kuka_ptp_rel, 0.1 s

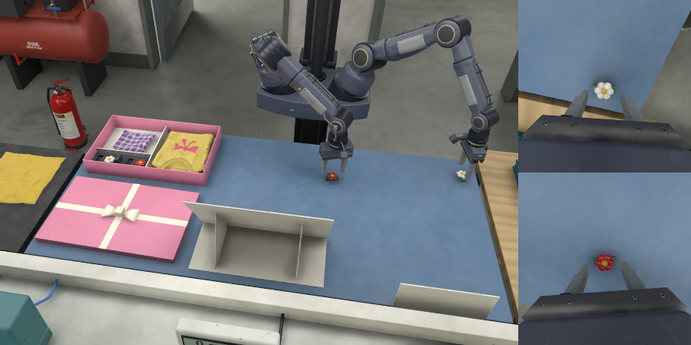R joints -21 71 24 80 -51 56 -130, 451 111 50, 0 0 -100, 34 -94 0, 60. L joints 47 39 -7 83 -12 43 -125, 359 591 51, 0 0 -100, -99 -17 0, 60. Torso joints 557. Base. Camera 1726 45 1213, -72 -12 -69, -17 99 0

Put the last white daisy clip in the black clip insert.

R: PTP_REL {A1 0.00, A2 0.97, A3 -0.46, A4 -0.28, A5 -0.42, A6 -0.79, A7 0.19}
L: PTP_REL {A1 0.31, A2 0.99, A3 0.04, A4 -0.15, A5 -0.03, A6 -0.88, A7 -0.03}
